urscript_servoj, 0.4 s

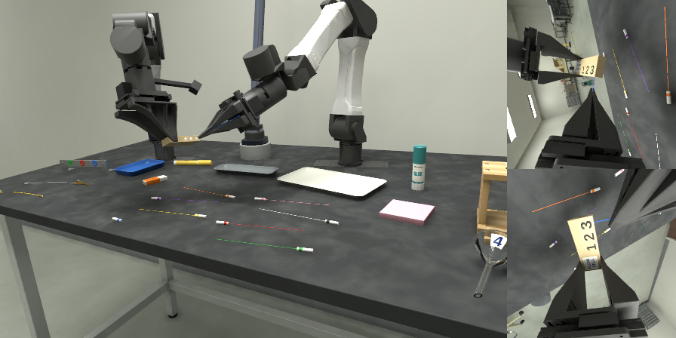R joints 29 24 73 61 84 51, 420 -41 145, 27 27 -92, 31 88 35, 29. L joints 33 -8 138 -17 85 73, 384 20 146, 72 -57 -40, -15 44 -89, 0. Camera 1081 385 280, -90 -33 -27, -33 94 -7
servoj([0.5069, 0.4132, 1.2734, 1.0731, 1.4693, 0.8982]) # right
rq_move(156) # right
servoj([0.5779, -0.1363, 2.4102, -0.2899, 1.4817, 1.2807]) # left
rq_move(255) # left

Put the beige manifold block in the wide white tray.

rq_move(190) # right
rq_move(174) # left
